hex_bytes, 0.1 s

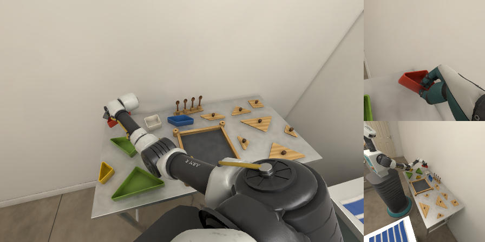R -345 579 583, -15 98 14, -74 -20 64, 0, tips 15 39 124, 24 52 125, 7 53 125, -10 41 57, -22 42 51. Base. Head -40 46. Camera 1530, 0 72 69, 100 0 0

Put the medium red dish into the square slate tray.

7C47A67CC819807858FFF800800800800800800800800800800800800800800800800800800800800
